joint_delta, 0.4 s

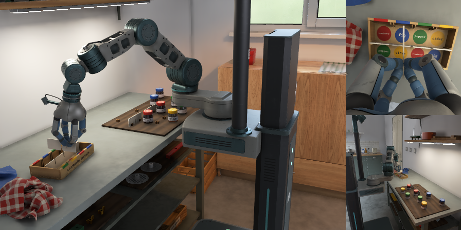R joints 3 -68 41 78 15 53 172, 488 420 101, 20 5 -98, -48 -87 -14, 4, tips 0 -11 156, 12 0 156, 0 12 156, -12 0 156. Torso joints 576. Base. Camera -392 1319 592, 43 -84 -32, -90 -44 -3

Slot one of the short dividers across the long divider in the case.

R529442628284569588505496t501512493i480497488m503481489r518497489 T495 B500500500
